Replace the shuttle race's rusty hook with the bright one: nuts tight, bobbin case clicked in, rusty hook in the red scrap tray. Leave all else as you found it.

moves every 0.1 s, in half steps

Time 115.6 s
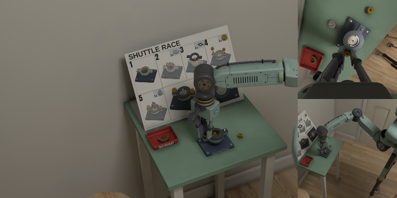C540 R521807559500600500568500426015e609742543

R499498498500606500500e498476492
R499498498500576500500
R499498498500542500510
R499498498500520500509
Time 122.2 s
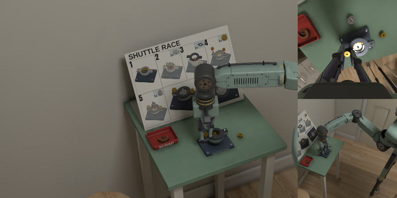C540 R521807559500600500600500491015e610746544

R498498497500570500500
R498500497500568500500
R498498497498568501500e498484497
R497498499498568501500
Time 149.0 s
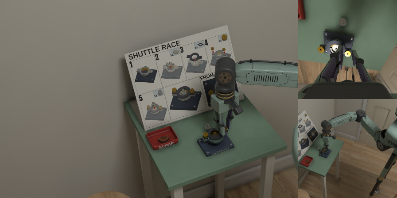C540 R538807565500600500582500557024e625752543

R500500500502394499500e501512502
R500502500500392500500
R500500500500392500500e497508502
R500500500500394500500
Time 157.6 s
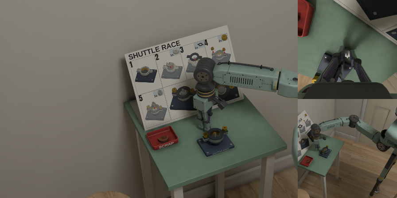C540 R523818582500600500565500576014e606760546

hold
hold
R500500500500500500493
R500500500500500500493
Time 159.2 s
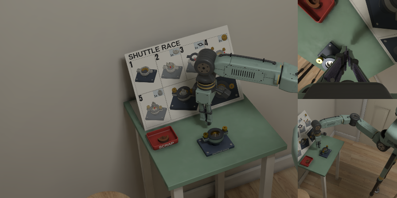C540 R524805579500600500533500594002e607755546

R513444446500416500500e528476496
R518466434497416499500e535490496
R519486429497422499500e531498498
R515506441499444498500
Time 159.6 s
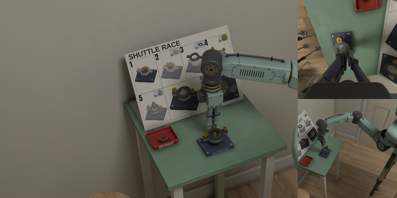C540 R527799565500600501474499597002e614752545

R509516463499470498500
R503520482497486499500
R501516495
hold
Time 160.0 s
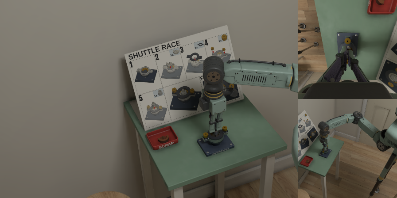C540 R528803561500600500465500594002e616754545

R500504500
hold
hold
R499506498
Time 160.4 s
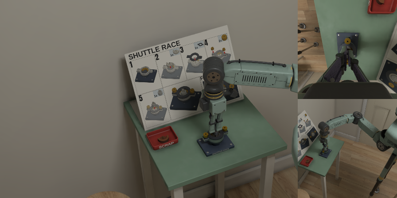C540 R528803561500600500465500594002e616755545

R499514498
R498518501501500502500
R498516501
R500508500
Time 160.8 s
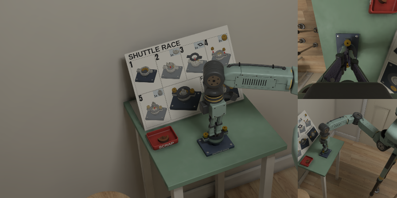C540 R528807561500600500465500594002e616757545

hold
hold
R500506500
R500512500
R500514500
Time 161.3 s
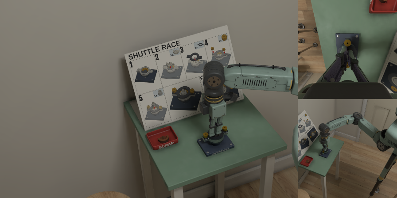C540 R528807561500600500465500594002e617757545

R500520500
hold
R500520500
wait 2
R500514500
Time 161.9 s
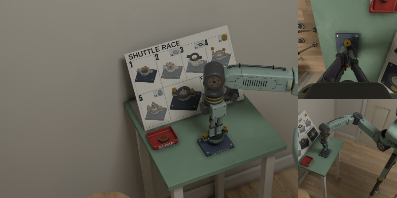C540 R528807561500600501465499594002e617757545

R500508500e502494499
R500502500e502492499
R500496500
hold
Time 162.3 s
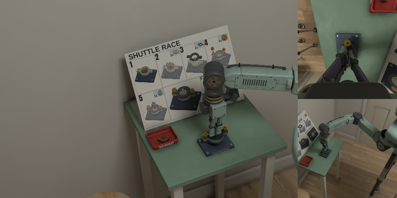C540 R528807561500600500465500594002e617756545

hold
R500496500500500500510
R500496500500500500508
hold
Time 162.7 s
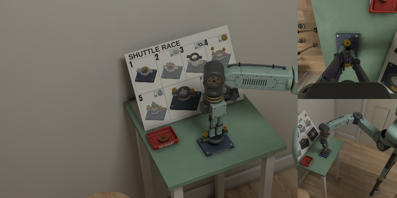C540 R528807561500600500465500594013e617756545

hold
hold
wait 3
R500484500
R500466500500500500540
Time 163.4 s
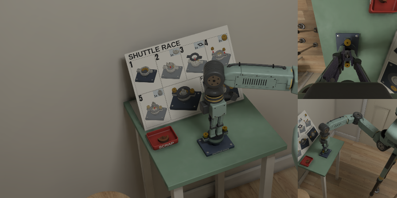C540 R528805562500600500465500594014e617755545

R499444498500500500540
R499430498500500500540
R500422500500500500540e493458492
R500430500500500500540e491458492
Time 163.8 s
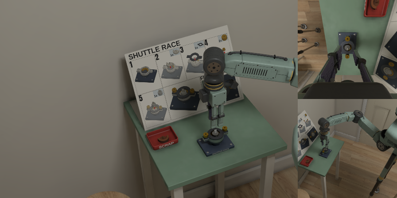C540 R528791561499600500465500594037e615749544

R500446500500500500533
R500466500
R500486500
R500496500
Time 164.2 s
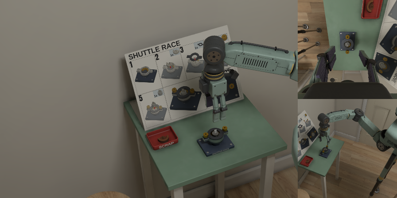C540 R528783561499600500465500594070e614744543

hold
hold
hold
hold
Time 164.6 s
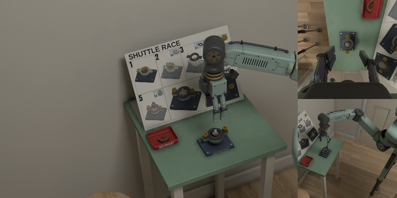C540 R528783561499600500465500594070e614744543

hold
hold
hold
hold
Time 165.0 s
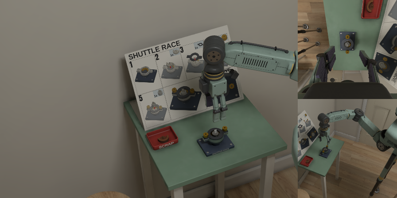C540 R528783561499600500465500594070e614744543

done
